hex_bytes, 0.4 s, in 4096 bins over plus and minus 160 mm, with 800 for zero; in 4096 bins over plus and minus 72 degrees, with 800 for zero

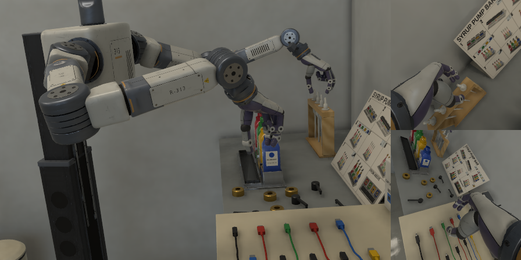R 124 316 1002, 0 100 0, 78 0 63, 53, tips 15 13 124, 24 81 126, 7 81 125, -10 40 66, -21 39 59. L 434 330 1660, -1 100 -1, -94 -1 34, 42, tips 15 -18 125, 24 -75 126, 6 -75 125, -10 -40 66, -22 -39 60. Base. Camera 587, -2 26 97, 100 9 0

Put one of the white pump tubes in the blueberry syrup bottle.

80080080080080080072380080080080080080080080080080080080080080080077A72D8367FA7FF7C2904800800800800800800800800800800800800800800800800800800
